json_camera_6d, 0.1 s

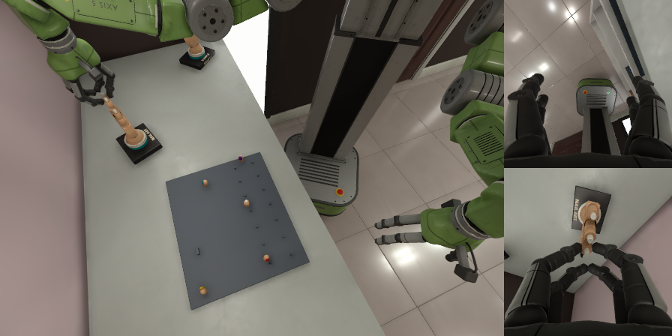R -401 -195 604, -11 38 92, -58 73 -37, 12, tips 19 -15 146, 18 13 146, -18 7 145, -18 -7 145. L 366 164 518, 1 48 88, -97 -20 13, 126, tips 18 74 147, 18 -74 147, -18 -74 147, -18 74 147. Base. Camera 638, -1 -48 -87
{"right": {"position": [-0.401, -0.195, 0.604], "rotation": [0.806, 0.574, -0.142, -0.581, 0.726, -0.368], "gripper": 0.012, "thumb": [0.019, -0.015, 0.146], "index": [0.018, 0.013, 0.146], "middle": [-0.018, 0.007, 0.145], "ring": [-0.018, -0.007, 0.145]}, "left": {"position": [0.366, 0.164, 0.518], "rotation": [-0.240, 0.851, -0.467, -0.971, -0.204, 0.127], "gripper": 0.126, "thumb": [0.018, 0.074, 0.147], "index": [0.018, -0.074, 0.147], "middle": [-0.018, -0.074, 0.147], "ring": [-0.018, 0.074, 0.147]}, "base": [0.000, 0.000, 0.000]}

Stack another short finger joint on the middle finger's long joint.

{"right": {"position": [-0.401, -0.195, 0.603], "rotation": [0.806, 0.575, -0.141, -0.582, 0.725, -0.368], "gripper": 0.015, "thumb": [0.019, -0.017, 0.146], "index": [0.018, 0.015, 0.146], "middle": [-0.018, 0.008, 0.145], "ring": [-0.018, -0.009, 0.145]}, "left": {"position": [0.366, 0.164, 0.518], "rotation": [-0.240, 0.852, -0.466, -0.971, -0.204, 0.127], "gripper": 0.126, "thumb": [0.018, 0.074, 0.147], "index": [0.018, -0.074, 0.147], "middle": [-0.018, -0.074, 0.147], "ring": [-0.018, 0.074, 0.147]}, "base": [0.000, 0.000, 0.000]}
